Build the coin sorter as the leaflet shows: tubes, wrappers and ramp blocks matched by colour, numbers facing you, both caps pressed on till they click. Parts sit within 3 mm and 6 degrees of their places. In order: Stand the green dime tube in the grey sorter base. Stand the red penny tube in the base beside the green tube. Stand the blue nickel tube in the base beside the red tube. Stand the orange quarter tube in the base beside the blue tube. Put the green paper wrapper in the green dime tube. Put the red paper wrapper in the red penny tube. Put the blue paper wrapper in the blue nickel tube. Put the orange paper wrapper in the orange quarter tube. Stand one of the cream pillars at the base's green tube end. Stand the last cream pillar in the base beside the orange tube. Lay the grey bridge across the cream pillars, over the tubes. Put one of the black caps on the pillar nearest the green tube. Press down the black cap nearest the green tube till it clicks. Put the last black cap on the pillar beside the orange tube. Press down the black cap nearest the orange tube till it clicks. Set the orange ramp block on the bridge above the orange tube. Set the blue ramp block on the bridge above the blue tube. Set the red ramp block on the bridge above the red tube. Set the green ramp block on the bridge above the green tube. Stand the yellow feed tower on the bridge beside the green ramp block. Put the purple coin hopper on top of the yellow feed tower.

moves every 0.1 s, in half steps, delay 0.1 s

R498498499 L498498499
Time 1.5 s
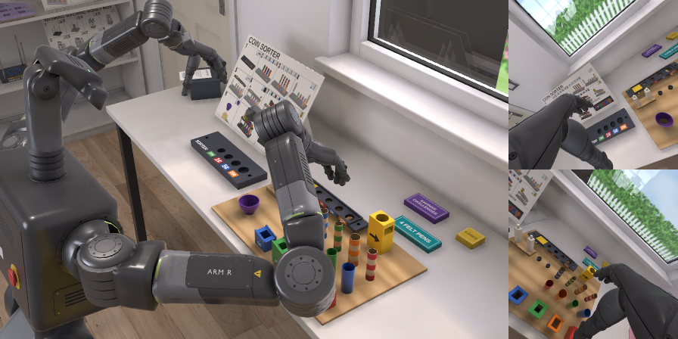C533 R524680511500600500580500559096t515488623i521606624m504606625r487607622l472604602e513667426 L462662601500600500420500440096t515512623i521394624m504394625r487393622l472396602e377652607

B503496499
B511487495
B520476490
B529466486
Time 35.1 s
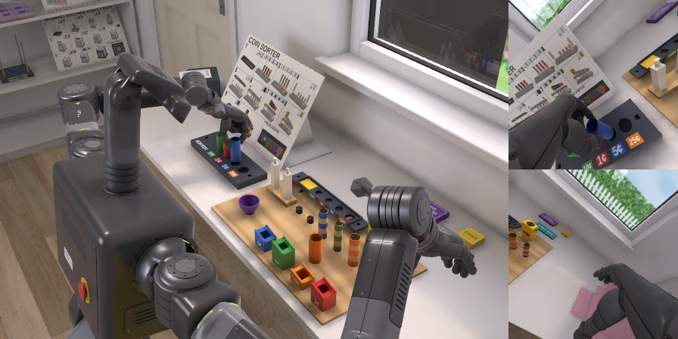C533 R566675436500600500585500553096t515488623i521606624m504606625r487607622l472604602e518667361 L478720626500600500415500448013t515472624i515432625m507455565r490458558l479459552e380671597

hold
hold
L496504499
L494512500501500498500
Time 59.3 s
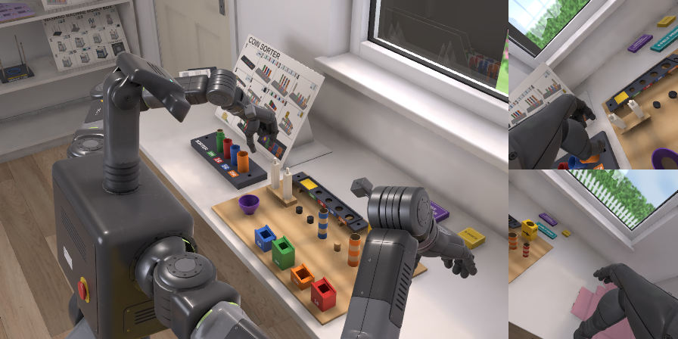C533 R566675436500600500585500553096t515488623i521606624m504606625r487607622l472604602e517666361 L501706593499600501415500447025t515481625i515426626m507457574r490460566l478460559e406672601

L561500405e596500495
L561500405e597496490
L561500405e599498483
L561500405e601500476
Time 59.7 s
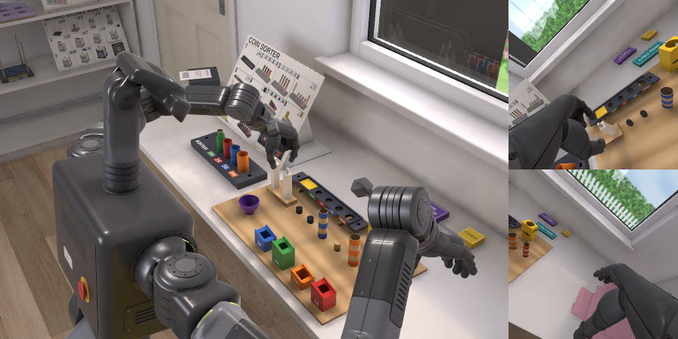C533 R566675436500600500585500553096t515488623i521606624m504606625r487607622l472604602e517666361 L514706573499600501415500447025t515481625i515426626m507457574r490460566l478460559e426672599

L562500406e601500468
L562500406499500498500e599500460
L561500405e599498452
L559500405e595496447
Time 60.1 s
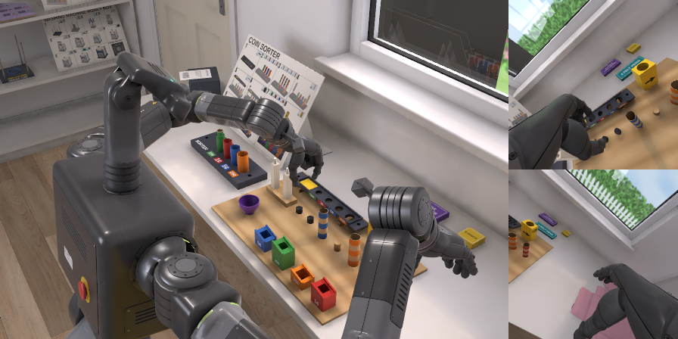C533 R566675436500600500585500553096t515488623i521606624m504606625r487607622l472604602e517666361 L528707553500600501415500447025t515481625i515426626m506457574r490460566l478460559e447672591

L561500405e591496440
L562500406e587496433
L560500407498500501500e582496428
L560502407e576498423
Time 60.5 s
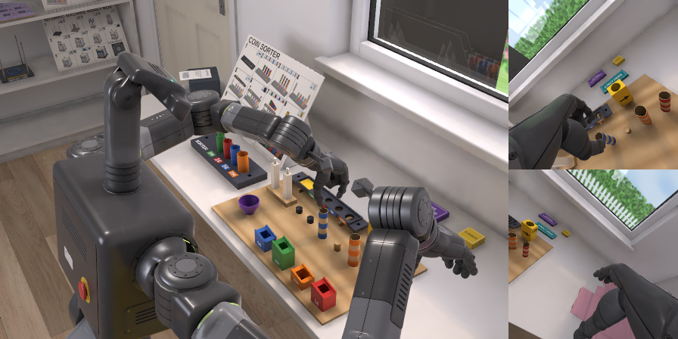C533 R566676436500600500585500553096t515488623i521606624m504606625r487607622l472604602e518666361 L541707533499600500415500447025t515481625i515426626m507457574r490460566l478460559e465671577

L561500405e570496416
L560506407e563498412
L555512412e553498415
L545520428e542490426
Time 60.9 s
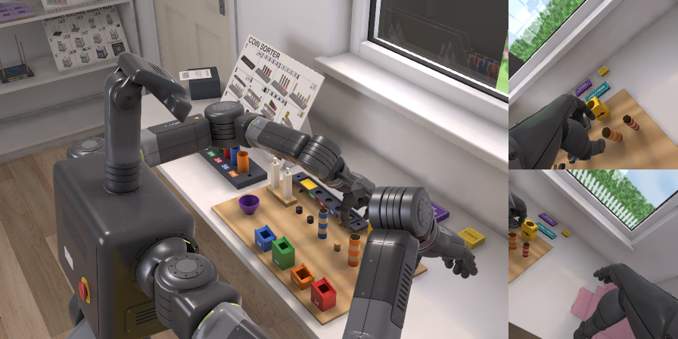C533 R566676436500600500585500553096t515488623i521606624m504606625r487607622l472604602e518666361 L555710511499600500415499447025t515481625i515426626m507457574r490460566l478460559e479670559

L535526445e528490443
L521526469e515500465
L506522486
L499512498
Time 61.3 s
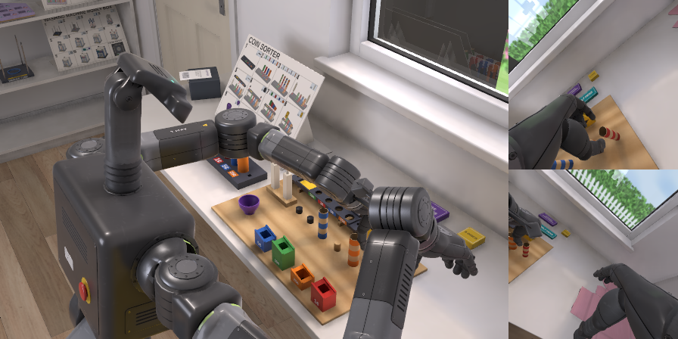C533 R566675436500600500585500553096t515488623i521606624m504606625r487607622l472604602e518666361 L559715505499600500415499447025t515481625i515426626m507457574r490460566l478460559e483669551

L498502501499500498500
hold
L496498501
hold
L496502501t500494500i500506500
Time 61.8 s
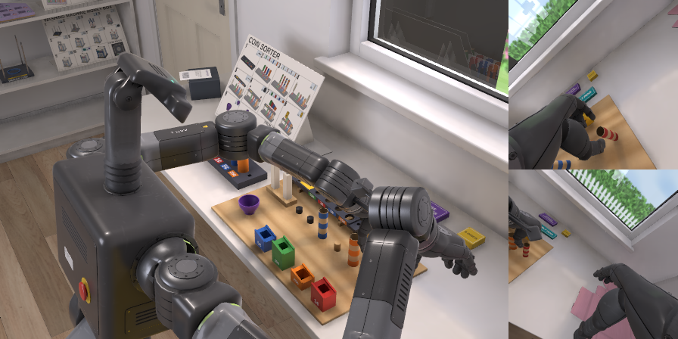C533 R566675436500600500585500553096t515488623i521606624m504606625r487607622l472604602e518666361 L559715505500600500415500447025t515481625i515426626m507457574r490460566l478460559e483670551

L498508501
L498516501i500506500
L498524501t500495500i500506500
L496524501t500495500i500506500
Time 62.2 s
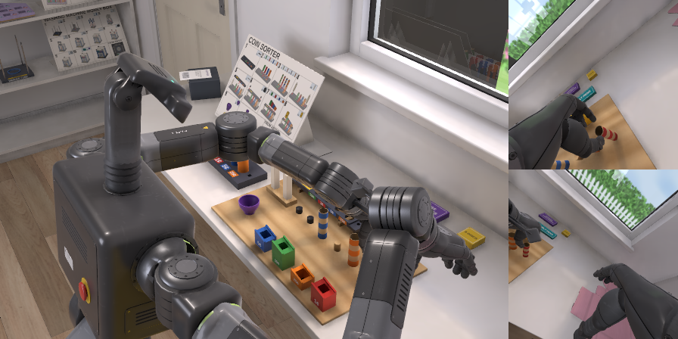C533 R566675436500600500585500553096t515488623i521606624m504606625r487607622l472604602e518666361 L559719505500600500415500447015t516475625i516433626m507457574r490460566l478460559e483672551

L496518501t499495500i500507500
L496510501t499495500i500507500
L498504501t500495500i501507500
Lt501496498i501505498m500500499
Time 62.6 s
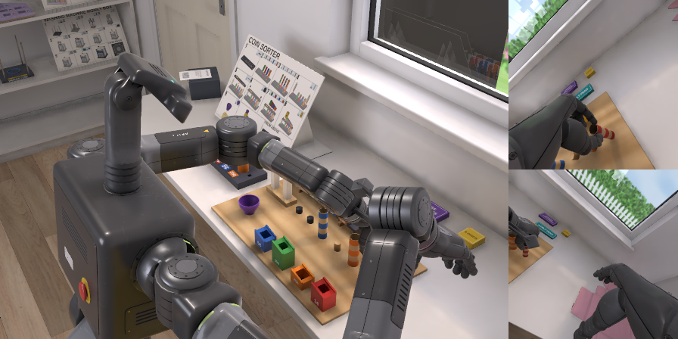C533 R566675436500600500585500553096t515488623i521606624m504606625r487607622l472604602e518666361 L559722505500600500415500447008t515471625i515439627m507457574r490460566l478460559e483674551

Lt501491497i501509496m500500497r500500498l501500498
L496488501t501487496i501512495r500500497
L496468501499502498500i502512496m500500497l501500497
L497440503t501486496m500500497r500500497
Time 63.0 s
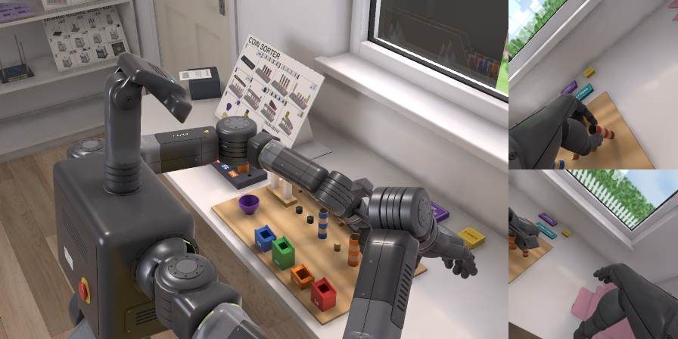C533 R566675436500600500585500553096t515488623i521606624m504606625r487607622l472604602e518666361 L559721505500600500415500447007t515470624i516440625m507456572r491460563l479460557e483673551

L495414505i502512496m500500497r500500497l500500498e503446497
L486400516m500500497l500500498e494422510
L473404538m500500497r500500497l500500498e480424532
L457422562e464448558
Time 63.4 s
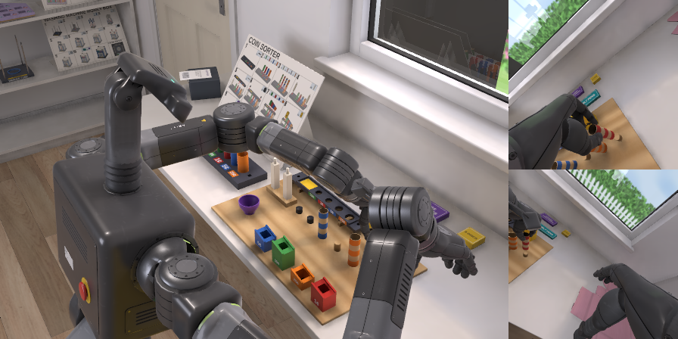C533 R566675436500600500585500553096t515488623i521606624m504606625r487607622l472604602e518666361 L557703507501600500415501448006t515469624i516440625m507456568r491460560l479460555e480660555

L445442579m500500497r499499497l500499498
L437464590501500502500
L435482595m500500497l500499498
L433490597e430502579
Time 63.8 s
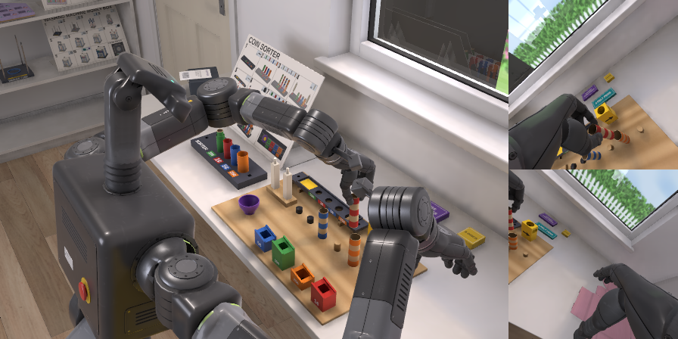C533 R566675436500600500585500553096t515488623i521606624m504606625r487607622l472604602e518666361 L546693524501600500415501448006t515469624i516440625m507456565r490459557l478459552e469656572

L435494595m500499498r500499499l500499499e425502574
L433494597e420504570
L435496595e416510564
L433496595t502487496r500498499
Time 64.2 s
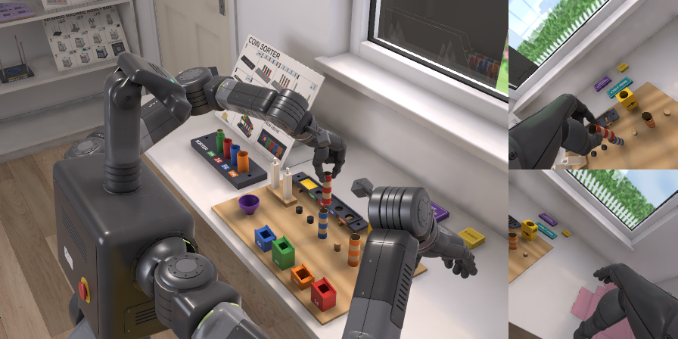C533 R566675436500600500585500553096t515488623i521606624m504606625r487607622l472604602e518666361 L533692544500600500415500448007t515469624i516440625m507455563r490458556l478458551e452658587

L433496597
L435496595
L433496595
L435494595
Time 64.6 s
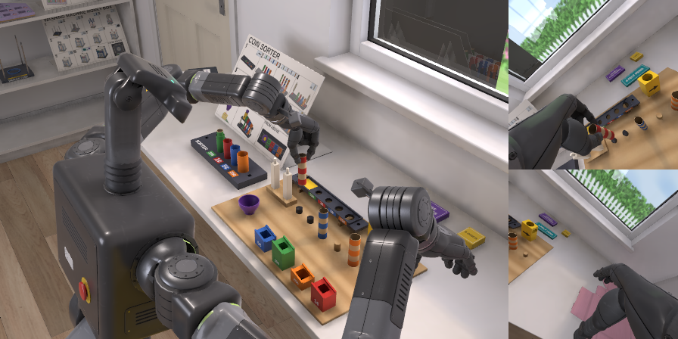C533 R566675436500600500585500553096t515488623i521606624m504606625r487607622l472604602e518667361 L520692564500600500415500448007t516469624i516440625m507455563r490457556l478458551e432661597

L435494597
L435496595
L433496595
L435496595
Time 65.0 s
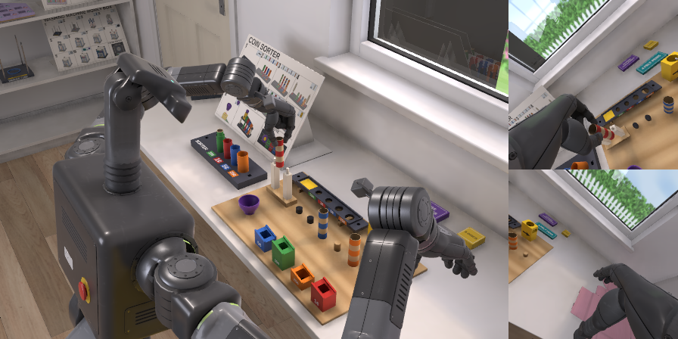C533 R566675436500600500585500553096t515488623i521606624m504606625r487607622l472604602e518667361 L505691587500600500415500448007t516469624i516440625m507455563r490457556l478458551e412664601

L435496595
L435494595e420502495
L435494595e425500491
L433496597e433502489
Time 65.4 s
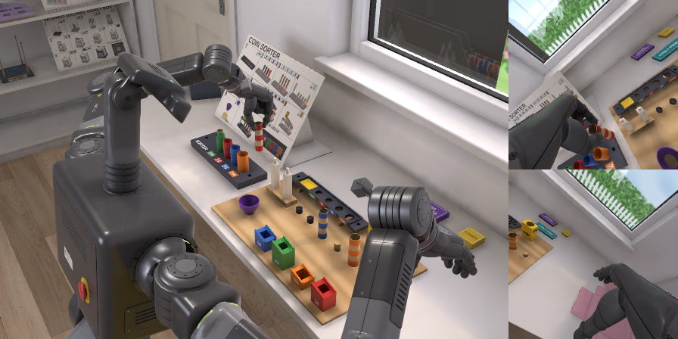C533 R566675436500600500585500553096t515488623i521606624m504606625r487607622l472604602e518666361 L493690604500600500415500448007t516469624i516440625m507455563r490457556l478458551e395665601

L435500595
L436504592
L436512592
L445526579
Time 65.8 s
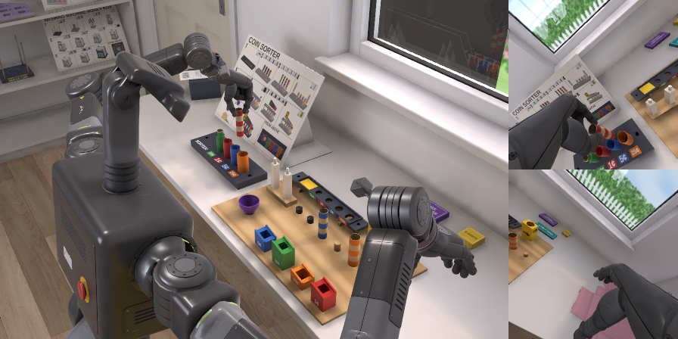C533 R566675436500600500585500553096t515488623i521606624m504606625r487607622l472604602e517666361 L480691624500600500415500448007t516469624i516440625m507455563r490457556l478458551e384667598

L460538557
L474540534
L489532513
L497522503
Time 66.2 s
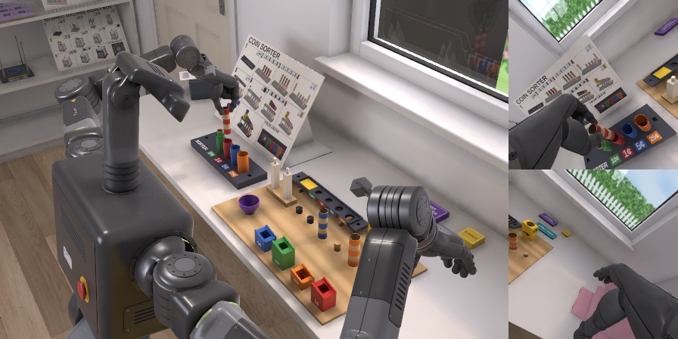C533 R566675436500600500585500553096t515488623i521606624m504606625r487607622l472604602e517666361 L473699635500600500415500448007t516469624i516440625m507455563r490457556l478458551e380668597

hold
hold
hold
L503504495504500501500
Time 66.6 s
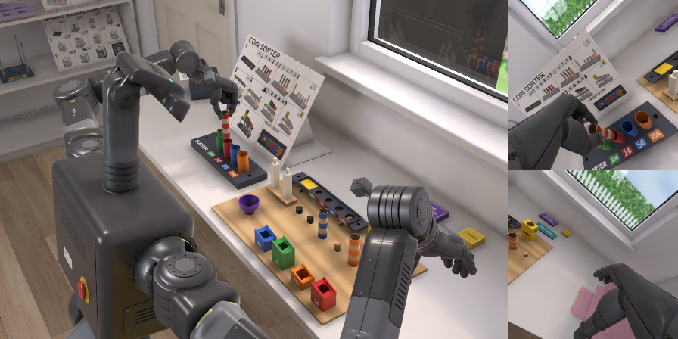C533 R566675436500600500585500553096t515488623i521606624m504606625r487607622l472604602e517666361 L472701635500600500415500448007t516469624i516440625m507455563r490457556l478458551e380668597

L506512492509500502500
L504514493507500502500
L501512496
L498510499
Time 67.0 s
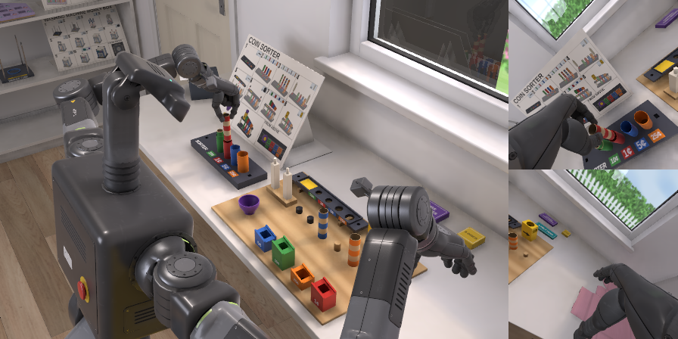C533 R566675436500600500585500553096t515488623i521606624m504606625r487607622l472604602e517666361 L473703634499600504415501448007t516469624i516440625m507455563r490457556l478458551e379669597

L498514501
L500526500
L499542498
L499556498
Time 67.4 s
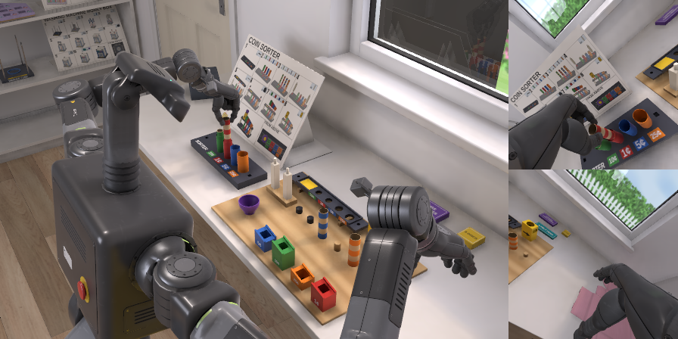C533 R566675436500600500585500553096t515488623i521606624m504606625r487607622l472604602e517666361 L473708634499600504415501448007t516469624i516440625m507455563r490457556l478458551e379670596

L500560500
L500550500
L499534498
L498516499
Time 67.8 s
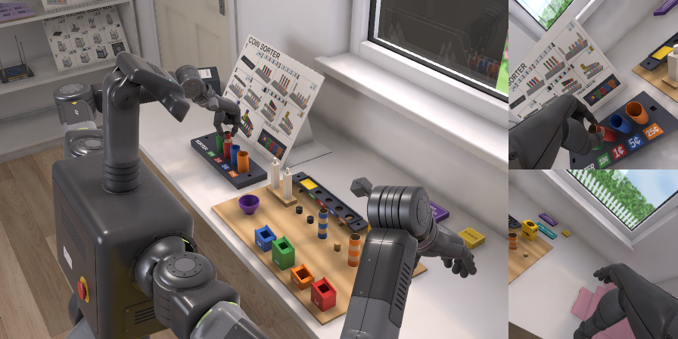C533 R566675436500600500585500553096t515488623i521606624m504606625r487607622l472604602e517666361 L473719634499600504415501448007t516469624i516440625m507455563r490457556l478458551e378671596

hold
hold
hold
L500500500t501494498i501506498
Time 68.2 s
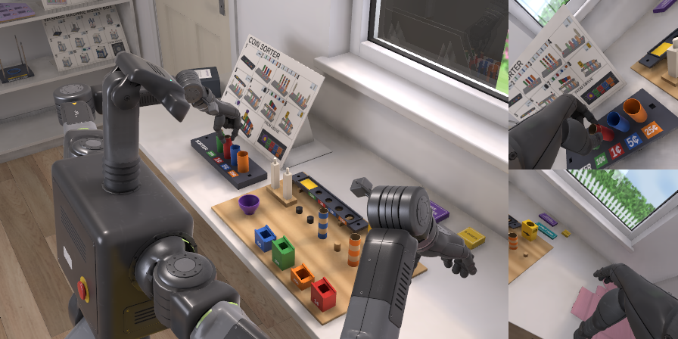C533 R566675436500600500585500553096t515488623i521606624m504606625r487607622l472604602e517666361 L473721634499600504415501448008t516470624i516439625m507455563r490457556l478458551e378671596

Lt500501500i500501500
Li500499500
Lt500501500i500498500
Lt500501500i500498500
L500494500t500503500i500497500
L499478498t500509500i499490500m500501504r500502504l501502502
L503458495t500511500i500488500l500501503
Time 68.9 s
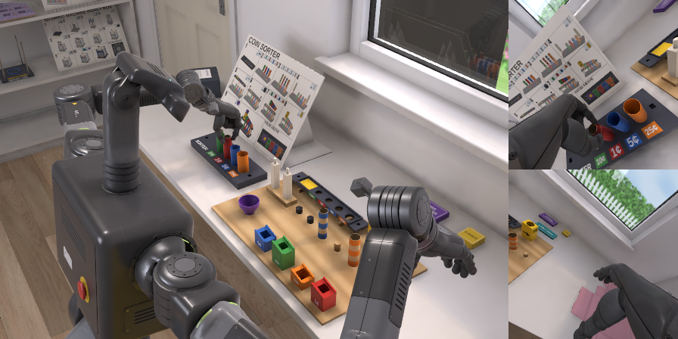C533 R566675436500600500585500553096t515488623i521606624m504606625r487607622l472604602e517666361 L473720634499600504415501448015t515475624i515434626m507455563r490457557l478459552e378671596

L515440477t500507500i500491500m500502508r500502507l500502506
L530432457i500496500m499501507
L546444433m499500506l500500502e532488512
L558462416498500501500r500500502l501500502
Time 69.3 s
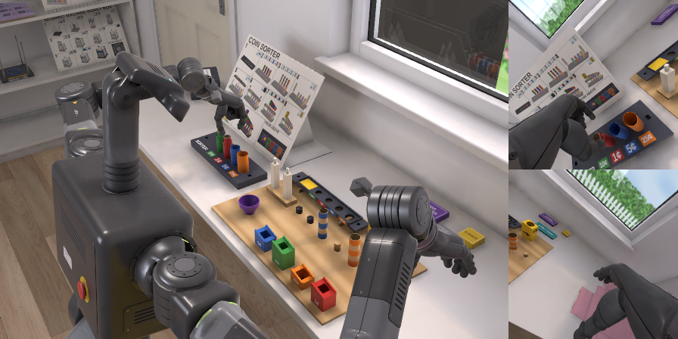C533 R566675436500600500585500553096t515488623i521606624m504606625r487607622l472604602e517666361 L479708626499600504415501448025t515482624i515425626m506457572r490459563l478461557e382670597

L563480406m500499502r500500502
L563492406r500500502l501501502
L565500403498500499500
L565502405r500500501l500500501
